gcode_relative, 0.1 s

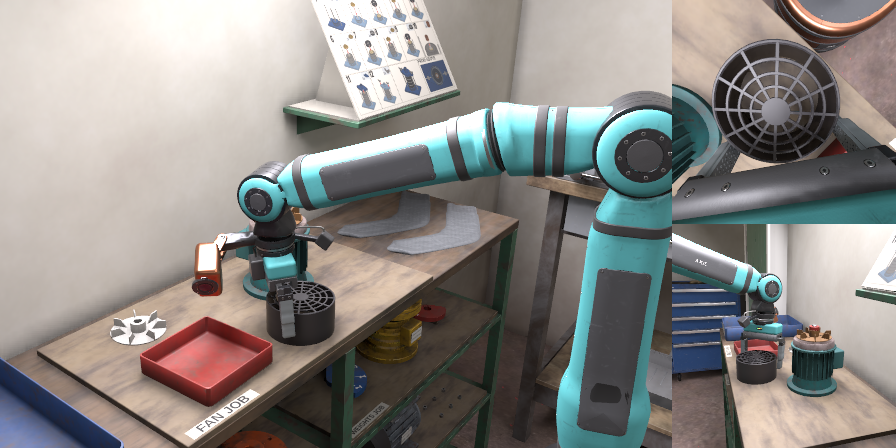R 564 131 47, -6 -5 -100, -76 64 1, 110. Camera -101 936 654, 52 -76 -39, -82 -58 2

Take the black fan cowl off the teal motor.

G91 G1 X0.9 Y1.5 Z3.4
